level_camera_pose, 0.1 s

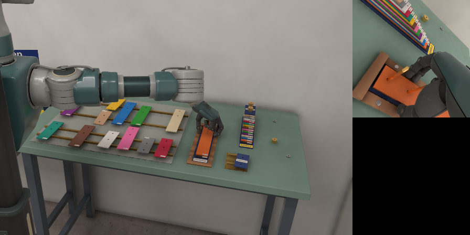R 160 751 1272, 0 100 -3, 98 0 -21, 49, tips 15 14 125, 24 78 125, 7 78 125, -9 41 62, -21 39 56. Base. Camera 768, 2 48 88, 100 -4 0
R540688568500600497598500479049t500500500i500500500m500500500r500500500l500500500 B500500500

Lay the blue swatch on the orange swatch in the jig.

R540688568500600497598500479050t500501500i500502500r500499504l500500503
